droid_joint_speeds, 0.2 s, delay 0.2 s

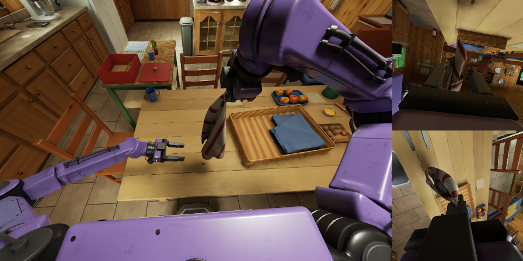R joints 109 43 113 121 -30 -140 42, 409 -120 532, 43 0 -90, 90 0 43, 6. L joints 50 64 98 117 -27 -38 -82, 388 47 224, 0 -95 -31, 100 0 -1, 57. Torso joints 840. Base. Camera 121 -4 784, 57 -4 -82, -6 -100 0

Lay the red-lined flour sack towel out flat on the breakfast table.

[-0.01, 0.01, 0.00, 0.00, 0.00, 0.00, -0.01, 0.96, 0.16, -0.12, -0.04, -0.04, -0.01, -0.13, 0.17, 0.66, 0.000, 0.000, 0.000, 0.00]
